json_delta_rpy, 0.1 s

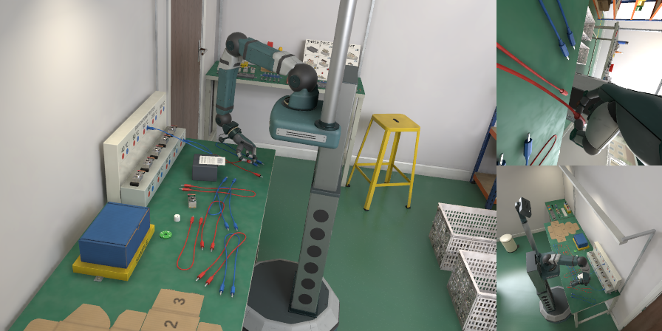R 255 -70 874, -24 77 -59, -92 -38 -12, 0, tips 16 37 105, 24 56 108, 7 44 66. Base. Camera -49 1718 1824, 15 -87 -47, -97 -21 8

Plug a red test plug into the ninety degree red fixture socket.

{"arm": {"position": {"x": 4.6, "y": -6.3, "z": 15.9}, "rotation": {"roll": 4.2, "pitch": -4.2, "yaw": 2.8}, "thumb": {"thumb_x": 1.1, "thumb_y": 2.6, "thumb_z": -1.2}, "index": {"index_x": 0.7, "index_y": -1.8, "index_z": -1.1}, "middle": {"middle_x": 0.0, "middle_y": 1.2, "middle_z": 0.0}}}
